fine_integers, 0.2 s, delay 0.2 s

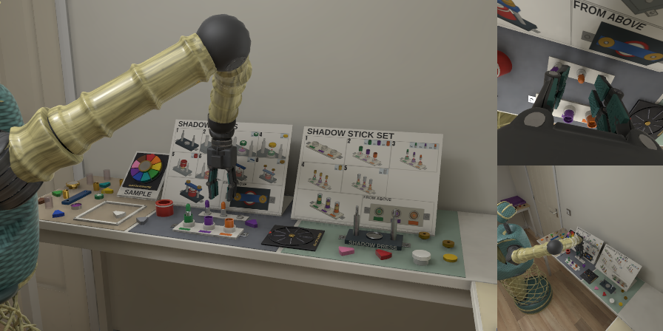R 717 -158 80, -1 1 -100, 44 -90 -2, 46. Base. Camera -273 -1293 584, 67 69 -27, 71 -70 -1
71748,-15783,8021,-30465,-7067,117,4648,0,0,0

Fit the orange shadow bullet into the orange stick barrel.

71860,-15959,4669,-30464,-7069,126,4648,16,1,-2
